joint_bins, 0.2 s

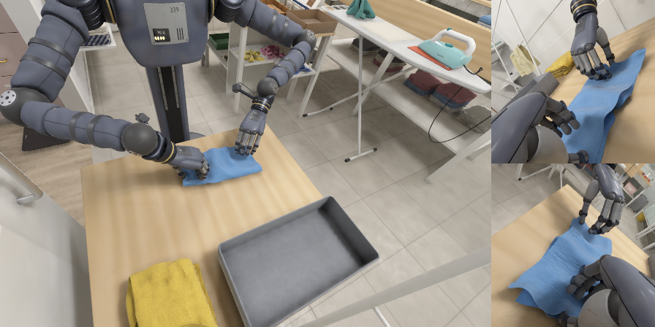R joints 59 35 -66 91 90 -68 -45, 512 -71 815, 0 0 -100, -1 100 0, 27, tips 15 25 124, 21 67 125, 4 67 125, -13 67 122, -28 68 109. L joints 51 61 -77 121 35 -26 36, 483 117 824, 24 -29 -93, -67 64 -38, 30, tips 15 -24 125, 21 -69 125, 4 -70 125, -13 -70 121, -28 -72 109. Torso joints 627. Base. Camera 929 -160 1389, -52 36 -77, 44 89 12

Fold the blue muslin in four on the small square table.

128 126 128 128 127 128 130 50 128 130 128 128 126 128 128 125 128 128 124 128 128 125 128 128 128 128 128 128 128 128 93 128 128 128 128 128 128 128 128 128 128 128 128 128 128 128 128 128 128 128
